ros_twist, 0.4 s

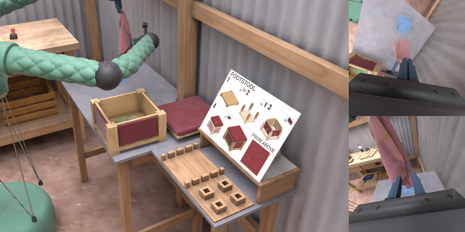R 869 -37 302, -3 95 -32, 100 3 -1, 27. L 830 55 456, 14 0 -99, 94 30 13, 2. Base. Camera 44 -1941 1103, 42 74 -53, 87 -49 1

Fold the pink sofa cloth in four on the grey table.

right_twist: {linear: {x: 0.000, y: 0.068, z: -0.019}, angular: {x: 0.01, y: -0.01, z: 0.01}}
right_gripper: {position: 0.027}
left_twist: {linear: {x: 0.000, y: 0.001, z: 0.000}, angular: {x: 0.00, y: 0.00, z: 0.00}}
left_gripper: {position: 0.000}
cmd_vel: {linear: {x: 0.000, y: 0.000}, angular: {z: 0.000}}
